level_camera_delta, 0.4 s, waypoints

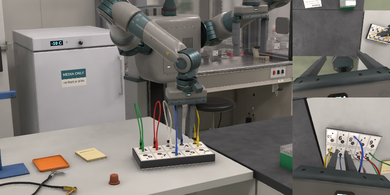R 117 495 1575, -3 99 14, -98 0 -21, 26. L 378 247 1796, 0 100 0, -83 0 -56, 128. Camera 575, -1 22 97, 100 2 0

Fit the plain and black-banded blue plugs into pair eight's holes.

R499502506501500500500 L500500500500500500500
